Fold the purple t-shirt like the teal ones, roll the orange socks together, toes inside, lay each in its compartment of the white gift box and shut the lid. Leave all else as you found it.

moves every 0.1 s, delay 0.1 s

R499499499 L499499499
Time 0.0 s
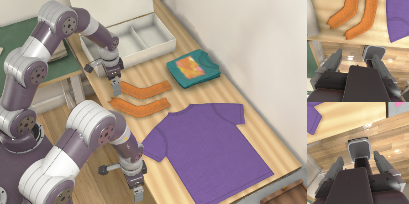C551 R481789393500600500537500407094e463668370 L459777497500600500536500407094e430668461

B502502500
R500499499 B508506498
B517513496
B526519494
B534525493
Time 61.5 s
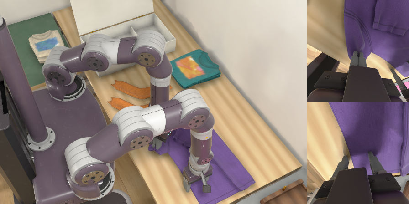C551 R538823412500600500591500542063e522698405 L502814448496600491584499446005e494689454

L501488502492499506500
L503487503494500504500
L505488503495501504500
L506488503495502504500
L506488504495503503500
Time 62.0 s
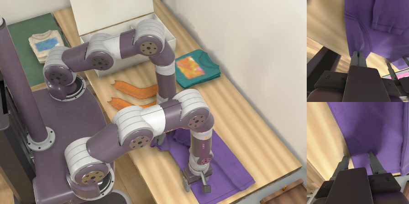C551 R538823412500600500591500542063e522698405 L504808450486597479584500445005e495685463

L506488504495503503500
L508489504495503503500
L508489505495504503500
L509490505496504503500
L509491505496504503500
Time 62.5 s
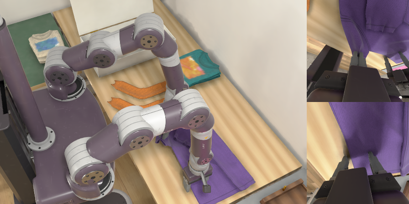C551 R538823412500600500591500542063e522698405 L508802452479594472580500440005e494684468

L509492504497504503500
L509494505499503501500
L506496503500502500500
L502498501
hold
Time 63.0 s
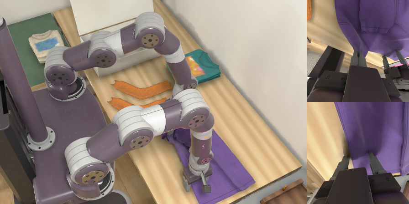C551 R538823412500600500591500542063e522698405 L513799454475592470577500436005e495685470

hold
hold
hold
L499499499
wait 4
L504498502500502499500
L508496504501503499500
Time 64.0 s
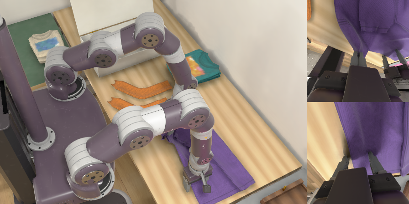C551 R538823412500600500591500542063e522698405 L513799454475592470577500436005e495685470

L510496505501504500500
L510497505500504500500
L510498506500504499500
L510499506501503499500
L510500505501503499500
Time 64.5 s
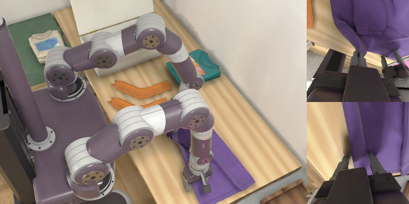C551 R538823412500600500591500542063e522698405 L519798457474593473572500430005e495687471

L510501505501504499500
L510501505500504499500
L510502506500504500500
L509504505501504500500
L508504505501503499500
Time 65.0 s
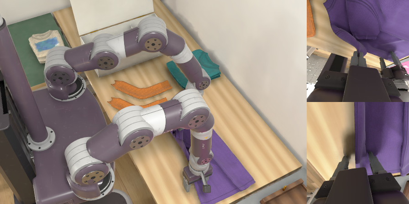C551 R538823412500600500591500542063e522698405 L525799460472593475567500426005e497692472

L505502503
hold
hold
hold
hold
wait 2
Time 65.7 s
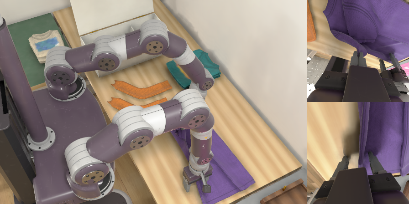C551 R538823412500600500591500542063e522698405 L527800461473593477565500424005e498693472

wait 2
R500500501500500500494
R501500501500500500488
R502500501
R503500501500500500494
R503500502
R503499502500500500494
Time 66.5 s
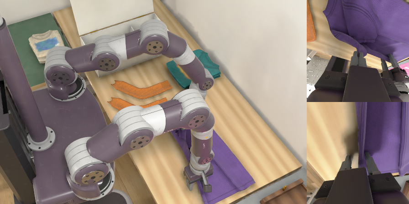C551 R539823412500600500591499542044e522698405 L527800461473593477565500424005e498693472

R503500502
R503500501500500500494
R502499501
R502499501500500500494
R503500502
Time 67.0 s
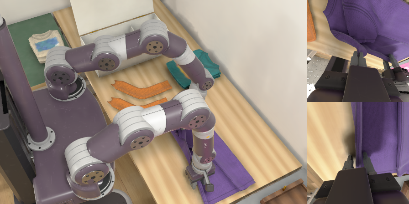C551 R540823413500600500591500542032e522699405 L527800461473593477565500424005e498693472

R503500502500500500494
R502499502
R502499501500500500494
R502500501
R503500501500500500493
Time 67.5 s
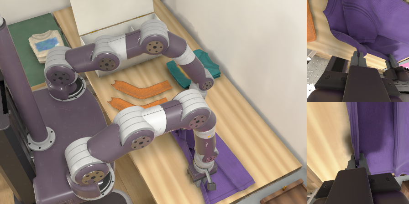C551 R542823414500600500591500542014e523699405 L527800461473593477565500424005e498693472

R504499502500500500493
R505499503
R504499502
hold
hold
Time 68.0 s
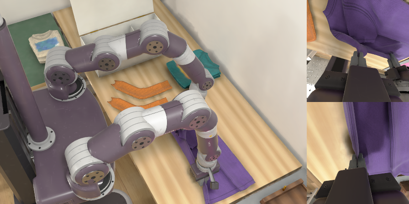C551 R544823415500600500591500542007e523700406 L527800461473593477565500424005e498693472

hold
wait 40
R500498500499500501500 L503502501500502499500
R500496500498500503500 L506505503501504499500
R502495500497500506500 L508507504502504498500
R503495500497500507500 L507507504502503498500
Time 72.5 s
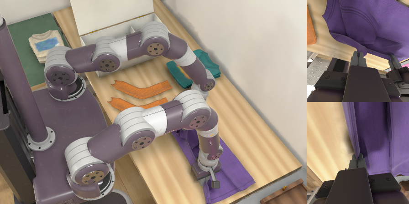C551 R545822415497600499591504542007e523700406 L529801461473594478563500422005e498695472

R503494500496500507500 L506508504501504498500
R503494500496500507500 L506508504501504497500
R503496501497500507500 L505509503501504497500
R504497502498500506500 L505509502502503498500
R505498502497500506500 L505510502502503498500
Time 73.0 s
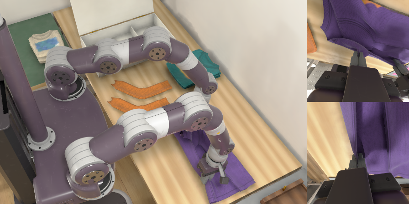C551 R547820415484598492589518542007e524702406 L532806463475595482557500418005e500700472

R505498502497500505500 L504511502502504497500
R505498502498500505500 L502511502501504497500
R505498502498500504500 L501510502501503498500
R503499501498500503500 L501506501501502499500
R502499501
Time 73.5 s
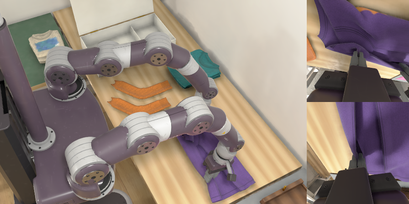C551 R550819416474596488587529540007e526709407 L535812464477596486552500415005e501705471

R501498501500500501500
hold
hold
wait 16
R499499500500500499507 L498499500500500500510
R500499500501500498513 L498499500500500500519
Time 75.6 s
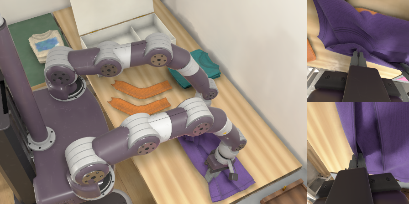C551 R551819416473596488587529540007e526710407 L535812464478597486552500415005e501705471

R500499501501500497500 L499499500
R501499501502500497518 L499499500500500499509
R502498502502500496500 L499498500
R503498502502500495505 L499498500500500500509
R503499502502500495500
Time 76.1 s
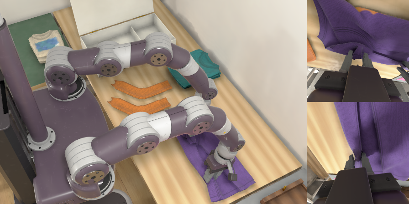C551 R551819417478597490588524541025e526708407 L534812464478597486552500415033e501705471

R504499502502500495500 L499498500
R504499502503500494500 L499496500
R505498502503500494500 L499494500500501499500
R507498503503500494500 L498491500501501498500
R508499503503500493500 L498488500502501497500
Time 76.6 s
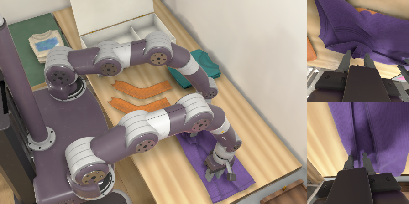C551 R555819418489599495590512542030e525704406 L535810464479597487551500414042e500702470

R509499503503500493500 L498486499502502497500
R509498504503500494500 L497486499502502497500
R510498504502500495500 L497487500502502496500
R510499504501500496500 L498488500502502495500
R511498505 L498490499503502496500
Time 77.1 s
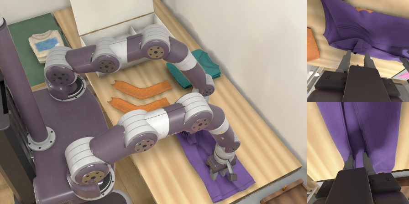C551 R560819420499600499591501542030e525703406 L534804464485598491549499413042e498693469

R511496505 L497493499503501496500
R511494504 L496497498503501496500
R508493503 L495498498503501495497
R505491501 L492499497503501494500
R503488498 L489500495503501494497
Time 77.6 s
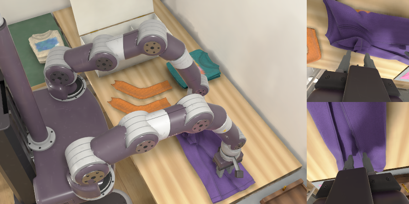C551 R565817422500600500591500542030e525705406 L533802463492600496547500412039e496688466

R502484495 L488500494503502493500
R502481494 L487500493503501493497
R502479493 L487501493504501493500
R502479493 L487501494504501494500
R502480493 L488500495503501495500
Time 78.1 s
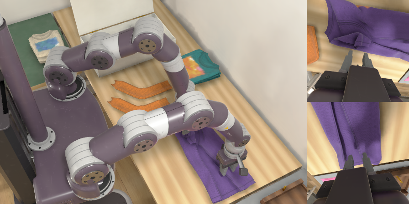C551 R567809420500600500591500542030e525698404 L527803461505600502545500411033e493683462

R502483494 L490500495502501495497
R502486495 L492500495
R500491497 L494500497500500498500
R499495499 L496500499
hold
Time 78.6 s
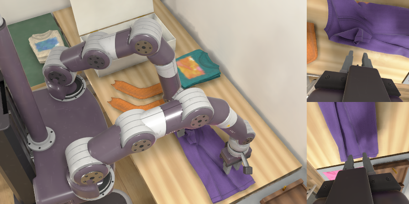C551 R568801417500600500591500542030e524693401 L523803458512599506544500410030e492681458

R499499500
hold
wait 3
L497500501
hold
hold
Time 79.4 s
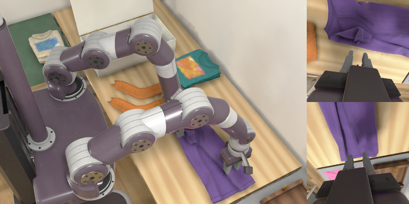C551 R568801417500600500591500542030e524692401 L522803458512599506544500410030e492681458

L499499500
hold
L498500500
L498503500501500499500
L498506500501500498495
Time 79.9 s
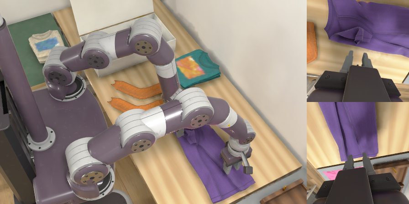C551 R568801417500600500591500542030e524692401 L522803458512599506544500410030e492681458

L498509500501500498500
L497511499501500497493
L497513499502500497500
L496514499502500497496
L496515500501500497500
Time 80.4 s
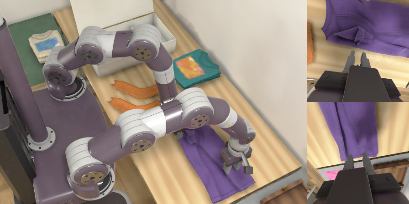C551 R568801417500600500591500542030e524692401 L522809458517598509544500410017e490688456

L497514500501500496500
L498512501501500497500
L500509501501500498500e499511499
L503508503501500498500
L508507505
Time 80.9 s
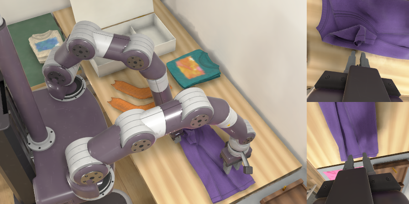C551 R568801417500600500591500542030e524692401 L522816458521597510544500410017e486694456

L511505507
L513502507500500499500
L512501507
L512499507500500499497
L511499508
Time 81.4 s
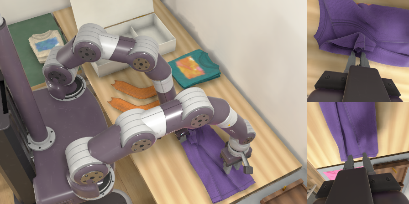C551 R569801417500600500591500542030e524692401 L528818461523597511544500410017e490698458

L511499508
L511500508
L511499509
L511499509
L511499509
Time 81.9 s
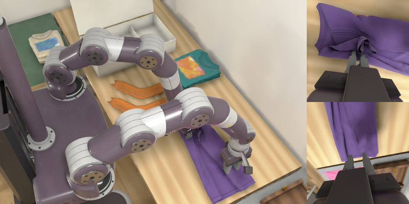C551 R568801417500600500591500542030e524692401 L535818466523597511544500410014e496698462

L511499509
L511499509
L510500509
L510500509
L510499508
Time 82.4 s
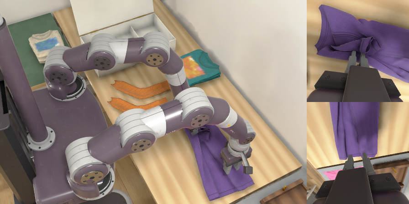C551 R568801417500600500591500542030e524692401 L540818470523597511544500410014e499699465

L510499508501500499500
L509499509
L509500509
L510499509
L509500509
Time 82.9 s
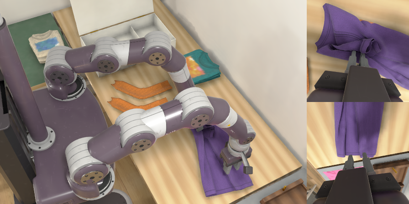C551 R568801417500600500591500542030e524692401 L546819474523597511544500410014e500701468

L509499508
L509499508
L509499508
L509498508
L510495509
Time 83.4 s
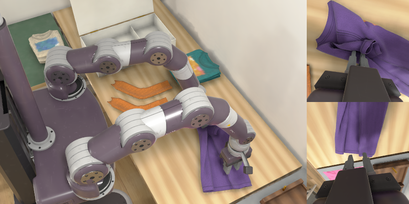C551 R568801417500600500591500542030e524692401 L551819479523597511544500410014e501704471

L509491509
L507488508
L504486507
L499485506500500500500
L495483506499500501500
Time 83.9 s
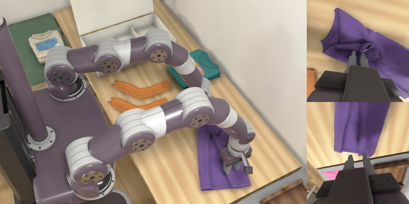C551 R568801417500600500591500542030e524692401 L556814483523597511544500410014e500703473

L492481507499500502500
L491479508499500503500
L489479508499500503500
L490480507499500503500
L490483506499500503500
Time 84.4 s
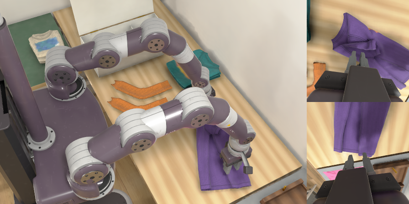C551 R568801417500600500591500542030e524692401 L552804487520598509544500410014e498694476

L492486505499500503500
L494490504499500502500
L496494502499500502500
hold
hold
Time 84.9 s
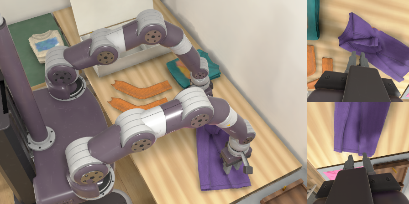C551 R568801417500600500591500542030e524692401 L549798489516598507544500410014e495688478

hold
hold
B503501502
B513505507
B527509514
B539514520
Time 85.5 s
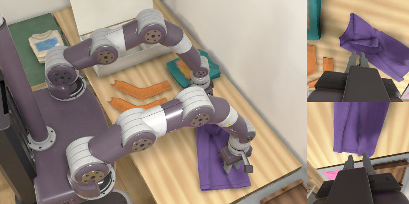C551 R569800419500600500590500543030e526692404 L549798491516598508545500410014e497689480

B546517524
B550518526
B547517525
B540514522
B529510516
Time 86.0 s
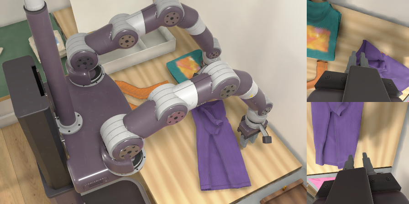C551 R591801451500600499586500551030e548692433 L564799521514599509553500415014e512688506

B515505508
L497497497
hold
hold
hold
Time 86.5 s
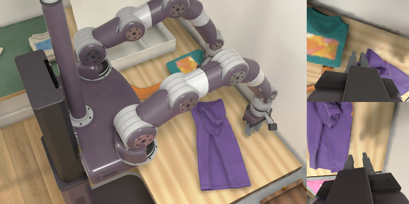C551 R593800458500600500585500553030e551691437 L565798527515599509554500416014e514688510

hold
hold
hold
hold
hold
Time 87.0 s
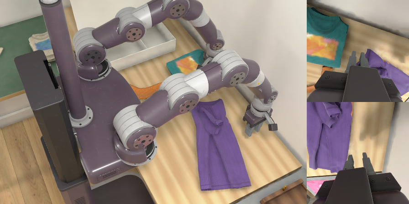C551 R594801458500600500585500553030e551692437 L566798527514599509554500416014e514688510

hold
R499499501500501500500 L497498502500500500503
R498499501500502500500 L493495503500500500505
R496499502500503500500 L487492506499501501500
R494498503500505500500 L481490509499501502503
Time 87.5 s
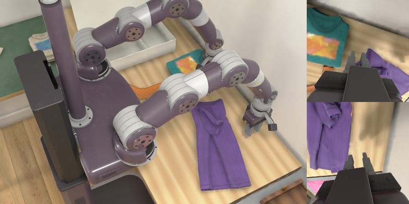C551 R594801458500600500586500552030e551692437 L564797528514599509554500416019e512686511

R493498505500507500500 L477488512499501502500
R492499506501508500500 L474486513499501502503
R491499507501510500500 L471484514498501503500
R490498508501511500503 L468484515498501503504
R489498509501512500500 L466484515499501503500
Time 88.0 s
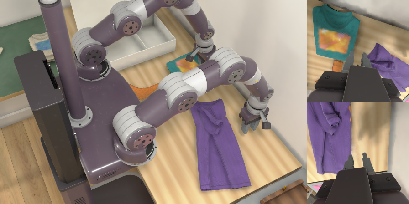C551 R590801461500600500592500540030e550691439 L553791534511599507553500415025e507679515

R489498510500513500500 L466484515499502503503
R488499510500514500500 L466485514498502503500
R488499511501515500500 L467487512498501503503
R487498512501516500500 L469490510499501503500
R487498512501516500503 L471492508500502503500
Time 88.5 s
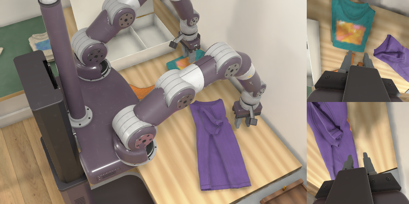C551 R585800466500600501599500516033e547689442 L535784542507600503550499414035e497669520

R486499512501517500500 L472494506
R486499512502517500500 L472495504499501502504
R487498513502517500500 L471496502499501502500
R487498513501518500500 L469497501499502502500
R486498513501518500500 L468497501499502502500
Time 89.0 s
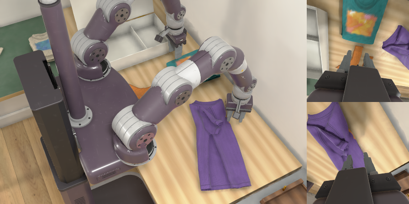C551 R578800473501600504599499485036e543687446 L521781545504600502548500412039e489664523

R487499513501517500500 L469496501499501502504
R487499513501517500500 L470497500500501502500
R488499513501517500503 L472497499500501502500
R489498512501516500500 L475498498499501502500
R489498512501516500500 L480498499
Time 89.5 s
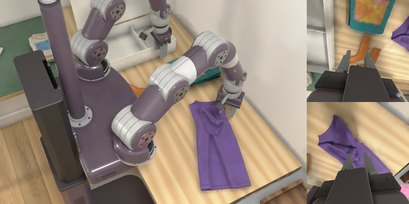C551 R571800480503600504589500454037e539686451 L505780546502600501546500411043e482659525

R490499511501515499500 L486498499500501501500
R491499511501514499500 L490498499
R493499511501513499500 L495499499
R493499511501513500500
R494500510501512500503
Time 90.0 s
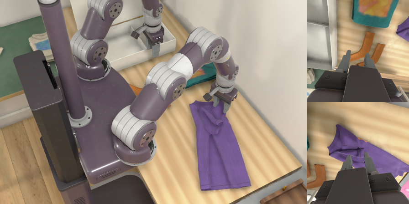C551 R566799488505600504571499430039e534686456 L498779546500600500545500410043e478658526

R495501510501512499500
R495503510500512499500
R494506510500512499500
R493508511500513499500 L499499499
R494509511500513499500
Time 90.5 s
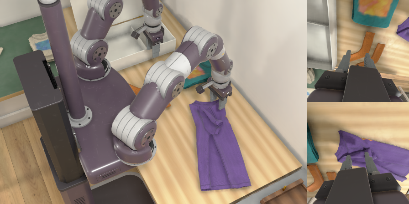C551 R564801493507600503556499417042e532689459 L498779546500600500545500411043e478658526

R494510511500513499500
R495510511500513498503
R494511510500513498500
R494512510500512499500
R495512509499511499500
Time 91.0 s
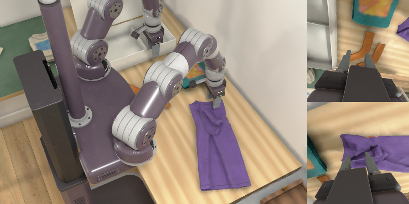C551 R561807499510600501534497406045e529695464 L498779546500600500545500411043e478658526

R496511508499510499500
R496510508500510499500
R496509507500509499500
R497507505500507499500
R497506504500505499500
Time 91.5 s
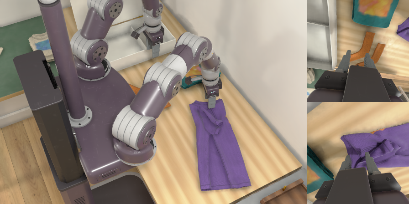C551 R558814505511599497514495401045e527704469 L498779546500600500545500411043e478658526

R498504503500504500500
R498503501
R499501500500501500500
hold
R500499499
